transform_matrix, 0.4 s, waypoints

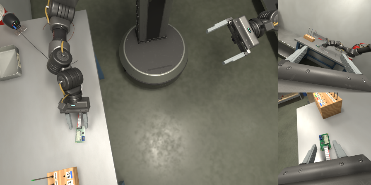R 602 -512 36, 75 -13 -65, -17 -99 0, 53. L 483 45 282, 22 -97 -7, -96 -23 18, 110. Camera 780 -297 961, -27 6 -96, 22 98 0
right matrix: 0.643 -0.168 0.748 0.602 -0.110 -0.986 -0.128 -0.512 0.758 0.000 -0.652 0.036; gripper: 0.053
left matrix: 0.192 -0.956 0.223 0.483 -0.026 -0.232 -0.972 0.045 0.981 0.181 -0.070 0.282; gripper: 0.110

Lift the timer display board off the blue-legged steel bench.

right matrix: 0.641 -0.170 0.748 0.602 -0.111 -0.985 -0.129 -0.511 0.759 0.000 -0.651 0.015; gripper: 0.050
